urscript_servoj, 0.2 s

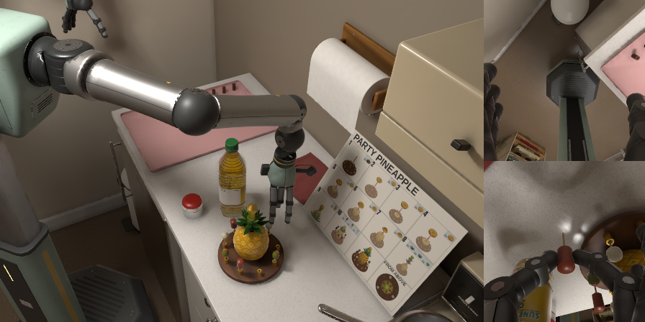R joints 84 103 -107 76 -74 11 -146, 214 -719 107, -5 10 -99, -88 -48 0, 12, tips 0 -15 145, 23 78 145, 0 15 146, -23 79 145. L joints 123 19 -125 92 -67 31 -110, 570 124 309, 0 0 -100, 0 -100 0, 126, tips 0 76 145, 23 -74 147, 0 -74 147, -23 -74 147. Torso joints 915. Base. Camera -685 -962 1113, 68 26 -68, 36 -93 0
servoj([1.4719, 1.7994, -1.8653, 1.3187, -1.2900, 0.1847, -2.5520]) # right
rq_move(231) # right
set_thumb([0.000, -0.015, 0.145]) # right
set_index([0.023, 0.078, 0.145]) # right
set_middle([0.000, 0.015, 0.146]) # right
set_ring([-0.023, 0.079, 0.145]) # right
servoj([2.1532, 0.3336, -2.1737, 1.6050, -1.1609, 0.5327, -1.9271]) # left
rq_move(0) # left
set_thumb([0.000, 0.076, 0.145]) # left
set_index([0.023, -0.074, 0.147]) # left
set_middle([0.000, -0.074, 0.147]) # left
set_ring([-0.023, -0.074, 0.147]) # left
set_torso([0.915])
set_base([0.000, 0.000, 0.0000])

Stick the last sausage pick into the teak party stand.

servoj([1.2727, 1.8445, -1.7663, 1.2521, -1.2318, 0.2860, -2.6083]) # right
rq_move(255) # right
set_thumb([0.000, -0.003, 0.140]) # right
set_middle([0.000, -0.005, 0.137]) # right
servoj([2.1544, 0.3331, -2.1735, 1.6041, -1.1617, 0.5343, -1.9278]) # left
set_base([0.000, 0.000, 0.0002])
